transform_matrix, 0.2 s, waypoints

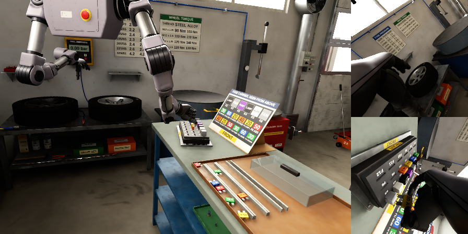R 161 -524 126, 7 -87 -48, 98 14 -12, 14, tips 16 26 108, 22 65 110, 5 45 62, -12 43 55, -28 40 50. L 408 288 310, 47 8 -88, -88 10 -46, 96, tips 15 12 123, 26 -105 124, 5 -106 125, -16 -106 122, -40 -102 103. Base. Camera -1001 -590 508, 94 15 -29, 18 -98 5
right matrix: -0.171 0.983 0.070 0.161 0.463 0.143 -0.875 -0.524 -0.869 -0.118 -0.480 0.126; gripper: 0.014; thumb: 0.016 0.026 0.108; index: 0.022 0.065 0.110; middle: 0.005 0.045 0.062; ring: -0.012 0.043 0.055; little: -0.028 0.040 0.050
left matrix: -0.051 -0.880 0.472 0.408 -0.992 0.101 0.080 0.288 -0.118 -0.464 -0.878 0.310; gripper: 0.096; thumb: 0.015 0.012 0.123; index: 0.026 -0.105 0.124; middle: 0.005 -0.106 0.125; ring: -0.016 -0.106 0.122; little: -0.040 -0.102 0.103
base: 0.000 0.000 0.000

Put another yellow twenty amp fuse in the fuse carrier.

right matrix: -0.032 0.989 0.142 0.178 0.442 0.142 -0.886 -0.520 -0.896 0.034 -0.442 0.125; gripper: 0.000; thumb: 0.018 0.036 0.105; index: 0.021 0.054 0.105; ring: -0.012 0.044 0.055
left matrix: -0.052 -0.880 0.472 0.408 -0.992 0.101 0.080 0.288 -0.118 -0.464 -0.878 0.310
